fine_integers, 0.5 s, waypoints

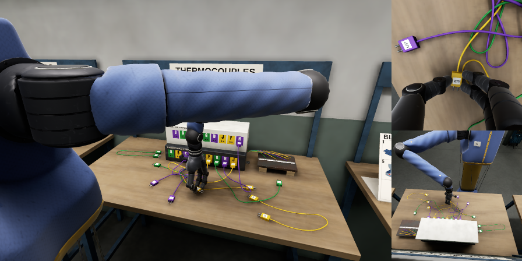R 586 -318 33, 2 -3 -100, 96 -28 2, 18, tips 0 -21 175, 15 21 178, -15 19 177. Base. Camera -222 -562 667, 88 27 -38, 29 -96 -2
58607,-31759,3268,24842,18613,-128,1842,0,-2101,17539,1517,2066,17760,-1517,1915,17718,0,0,0

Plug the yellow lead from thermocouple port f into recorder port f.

62761,-34486,13572,16999,25813,88,390,0,508,16345,1517,-140,16858,-1517,-38,16916,3,-11,-6
